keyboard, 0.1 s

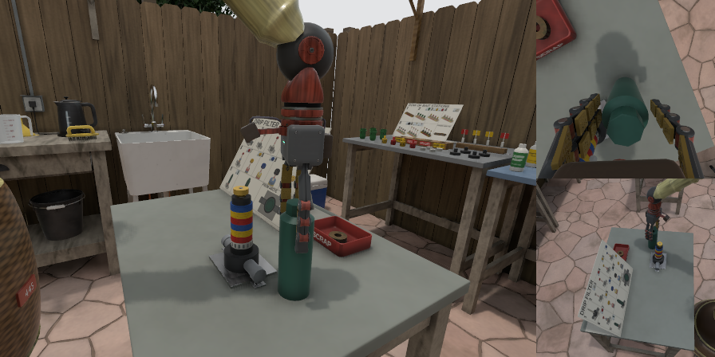R 52 216 444, 0 100 0, 9 0 -100, 78. Base. Camera 338, 1 27 96, 100 -2 0

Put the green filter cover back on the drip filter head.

> f2
